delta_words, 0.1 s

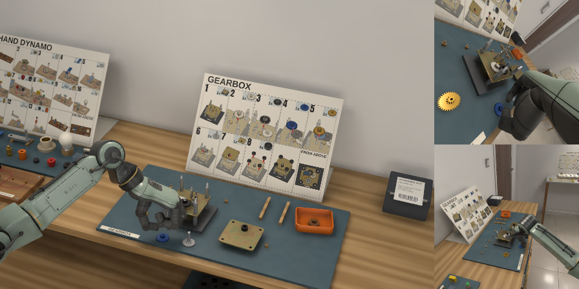R -94 1049 1252, 5 98 -17, 99 -3 12, 5, tips 22 39 129, 24 74 131, 8 52 89, -13 48 79. Camera 1944, 2 53 85, 100 -4 0

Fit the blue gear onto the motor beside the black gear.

R down 11 close 3t500502499i500498499m499500500r500501500
